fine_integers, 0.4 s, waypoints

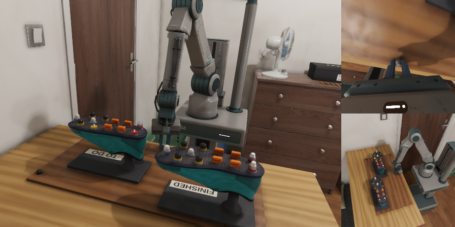R 343 -97 845, -20 -9 -98, 40 -92 0, 17. Base. Camera 1203 183 1334, -89 -27 -36, -31 95 6
34314,-9691,84538,30113,6248,-3318,1669,0,0,0

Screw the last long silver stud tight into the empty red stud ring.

34827,-9759,87133,29365,8829,-3229,16,-11,-2,0
